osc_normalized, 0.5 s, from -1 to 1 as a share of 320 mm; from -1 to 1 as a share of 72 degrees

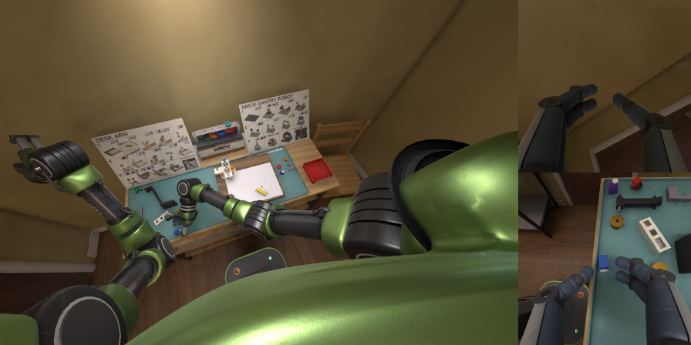R 385 272 68, -8 60 -80, 99 14 0, 30, tips 0 -24 146, 12 23 147, -12 23 147. L 612 520 494, 79 61 -2, -43 53 -73, 22, tips 0 21 146, 12 -19 147, -12 -18 146. Base. Camera 97 -20 891, 47 -17 -87, -33 -94 0

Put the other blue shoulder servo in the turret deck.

[-0.009, 0.042, -0.079, 0.001, 0.008, -0.007, 0.58, 0.000, -0.003, -0.001, 0.000, 0.000, 0.001, 0.000, 0.004, -0.001, 0.000, 0.000, 0.000, 0.000, 0.000, 0.000, 0.65, 0.000, 0.000, 0.000, 0.000, 0.000, 0.000, 0.000, 0.000, 0.000, 0.000, 0.000, 0.000]
